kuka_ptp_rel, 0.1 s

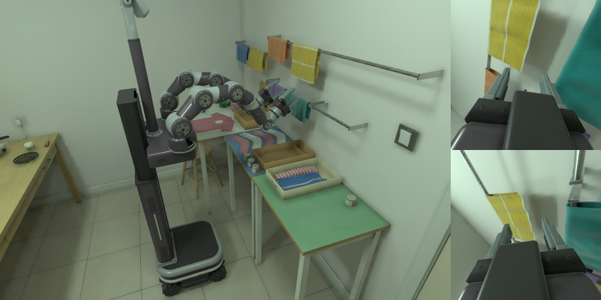R joints -9 48 31 67 0 -89 90, 702 -88 449, 83 13 54, 53 9 -84, 65. L joints -9 44 42 57 0 -85 -90, 705 88 443, 84 -13 52, 52 -9 -85, 65. Torso joints 792. Base. Camera -25 -1298 927, 22 83 -50, 95 -29 -6

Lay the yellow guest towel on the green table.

R: PTP_REL {A1 0.10, A2 3.15, A3 -2.20, A4 -4.07, A5 0.12, A6 1.02, A7 0.07}
L: PTP_REL {A1 0.12, A2 3.91, A3 -2.80, A4 -4.18, A5 -0.02, A6 0.59, A7 -0.14}
